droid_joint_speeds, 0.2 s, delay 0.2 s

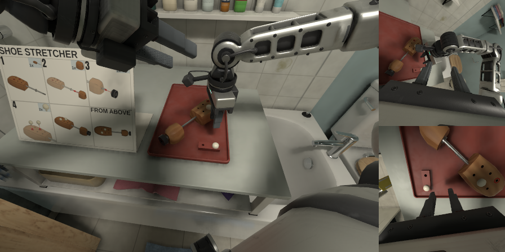R joints 117 58 -124 116 -82 75 -18, 392 -258 90, 0 0 -100, 94 -33 1, 31. L joints 117 26 -93 114 -75 31 -130, 354 -128 323, 13 -84 -52, -73 -44 52, 47. Torso joints 372. Base. Head -26 46. Camera 112 -34 426, 62 -30 -72, -43 -90 0

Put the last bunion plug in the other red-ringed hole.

[-0.12, 0.04, -0.07, 0.18, -0.19, -0.12, 0.55, 0.72, 0.01, 0.00, 0.00, 0.00, 0.00, 0.00, 0.01, 0.57, -0.001, 0.000, 0.000, 0.00, 0.00, 0.00]
